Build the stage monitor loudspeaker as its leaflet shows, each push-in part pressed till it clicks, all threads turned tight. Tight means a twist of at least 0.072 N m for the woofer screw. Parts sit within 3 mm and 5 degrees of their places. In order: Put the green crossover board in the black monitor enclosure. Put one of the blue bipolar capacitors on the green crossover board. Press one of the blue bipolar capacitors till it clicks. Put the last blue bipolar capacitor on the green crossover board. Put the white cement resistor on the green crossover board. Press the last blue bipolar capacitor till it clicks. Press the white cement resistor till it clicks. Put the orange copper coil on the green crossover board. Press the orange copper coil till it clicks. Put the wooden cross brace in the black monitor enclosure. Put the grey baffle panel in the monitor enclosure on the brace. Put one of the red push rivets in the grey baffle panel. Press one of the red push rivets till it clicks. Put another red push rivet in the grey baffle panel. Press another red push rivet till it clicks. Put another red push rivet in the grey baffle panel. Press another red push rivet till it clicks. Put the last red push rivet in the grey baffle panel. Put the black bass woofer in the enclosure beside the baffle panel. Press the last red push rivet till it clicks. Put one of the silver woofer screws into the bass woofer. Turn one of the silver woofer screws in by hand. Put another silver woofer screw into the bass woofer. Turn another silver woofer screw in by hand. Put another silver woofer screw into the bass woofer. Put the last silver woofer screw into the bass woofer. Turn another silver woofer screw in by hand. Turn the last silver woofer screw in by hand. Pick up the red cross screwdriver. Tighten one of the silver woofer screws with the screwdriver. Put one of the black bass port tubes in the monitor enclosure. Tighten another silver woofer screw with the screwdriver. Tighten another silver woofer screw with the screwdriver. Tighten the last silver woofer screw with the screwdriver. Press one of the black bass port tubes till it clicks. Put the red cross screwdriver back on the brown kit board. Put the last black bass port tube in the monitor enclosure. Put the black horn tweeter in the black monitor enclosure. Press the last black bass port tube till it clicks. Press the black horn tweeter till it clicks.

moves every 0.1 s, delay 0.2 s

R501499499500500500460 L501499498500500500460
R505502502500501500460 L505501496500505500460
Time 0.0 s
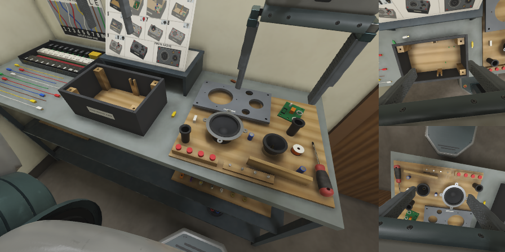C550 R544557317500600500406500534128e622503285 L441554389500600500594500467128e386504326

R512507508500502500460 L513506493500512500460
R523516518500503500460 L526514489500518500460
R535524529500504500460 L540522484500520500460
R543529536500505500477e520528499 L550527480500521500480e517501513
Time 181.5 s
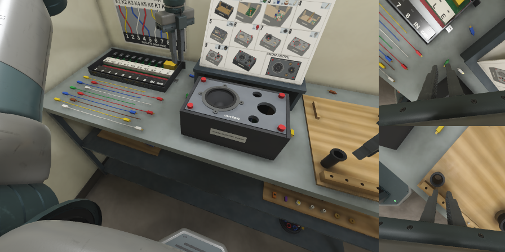C550 R623605308499600500595500533020e663534233 L489591409500600500579500561020e425517352

R556512466500476500500e504519453
R556513466500476499500
R553517466500476499500
R548521470500476499500
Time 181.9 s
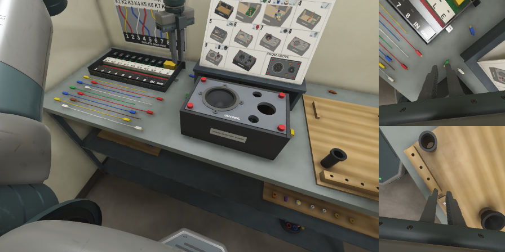C550 R643609297499600500581501559020e666541214 L489590409500600500579500561020e425517352

R533524479500476499500
R516525489500475499500
R504517497500467499500
R499508500500458499500
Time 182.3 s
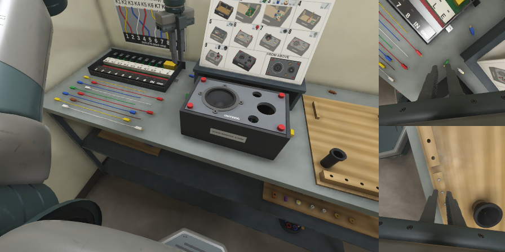C550 R661617287499600500561500579020e666547202 L489590409500600500579500561020e425517353

R499500500500451499500
R498499499500448500500e500497504
R499498499500447500500
R499498500500450500500
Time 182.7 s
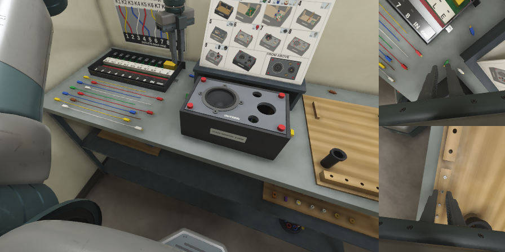C550 R662622286500600500518500598020e666549201 L489591409500600500579500561020e425517352

R499499500500465500500
hold
hold
hold
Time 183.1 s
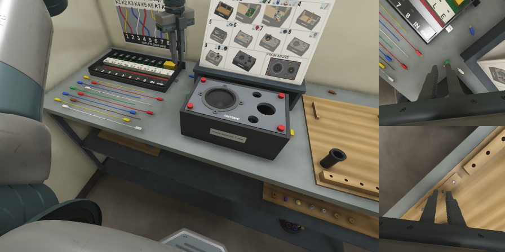C550 R662622286500600500461500592020e666549201 L489591409500600500579500561020e425517353

hold
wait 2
R497498500 L497499500
hold
hold
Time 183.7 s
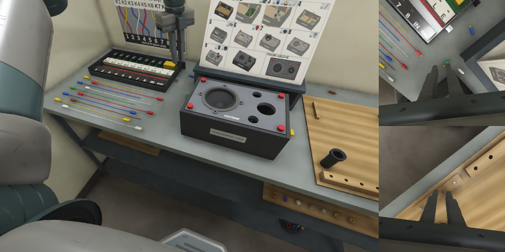C550 R662622286500600500457500590020e666549201 L489591409500600500579500561020e425517353

hold
hold
R499500500500494499500
R499501500500487499500
R499502500500482500500
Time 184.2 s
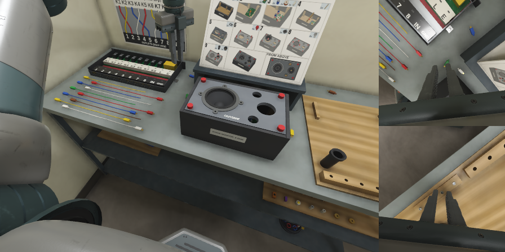C550 R661622286500600500457500590020e666549201 L489591409500600500579500561020e425518353

R499504500500480500500
R499508500500485500500
R499512499500491500500
R499510499
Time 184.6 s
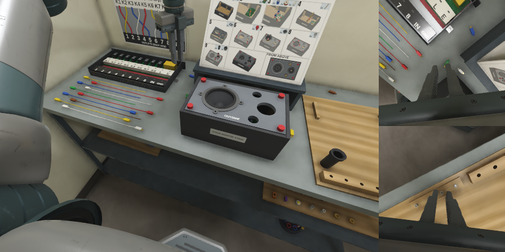C550 R661623286500600500439500579020e666549201 L489591409500600500579500561020e425518353

hold
hold
hold
R499499500500500500480
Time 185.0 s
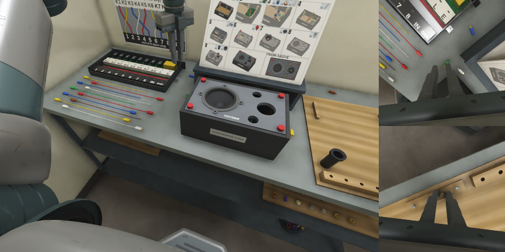C550 R661627286500600500435500576020e666550202 L489591409500600500579500561020e425518353

hold
hold
R499499499
hold
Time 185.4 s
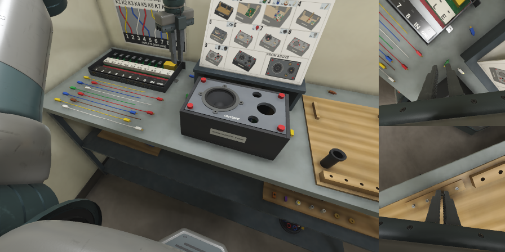C550 R662627287500600500435500576007e666550202 L489591409500600500579500561020e425518353

hold
R499489499 L493500499
R499477499 L485500500
R498458500500497499500e499488501 L471499501
R495444502500494499500 L459499501e473502493
R486439507500490500500 L452499502e468502491
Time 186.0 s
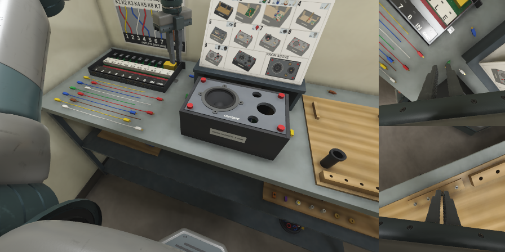C550 R661622286500600500435500576007e666549201 L486591409500600500579500561020e423518352

R475444513500487500500 L452499501e469502491
R461461521499485500500 L462499501
R450476527499484500500 L473500500
R443487531499484500500 L485500500
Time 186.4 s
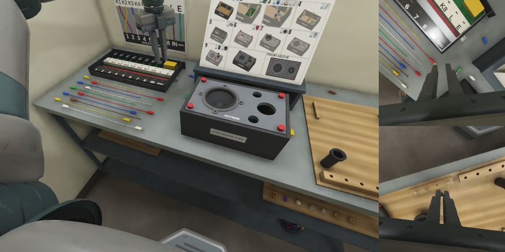C550 R656603290500600500426500567007e666543204 L471591410500600500579500561020e412518349

R441492532500484501500
R441493532501485501500
R441493532501485501500
R441493532501485501500e488482555
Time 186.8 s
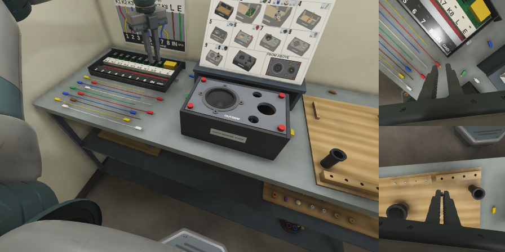C550 R637598300501600499414501552007e666536218 L465591410500600500579500561020e407519347

R441493533500484501500e484480558
R441494532500484501500
R441493532500484500500
R441493531501484500500
